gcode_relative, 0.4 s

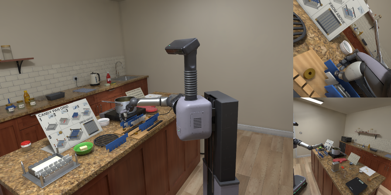R 446 -545 73, 8 -7 -99, 80 -60 11, 9, tips 13 28 104, 20 50 105, 5 50 105, -8 34 55. Base. Camera 355 995 657, -7 -96 -26, -99 9 -8

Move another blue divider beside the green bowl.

G91 G1 X-0.2 Y0.0 Z-2.8 A0.0 B0.0 C0.0 S8.4
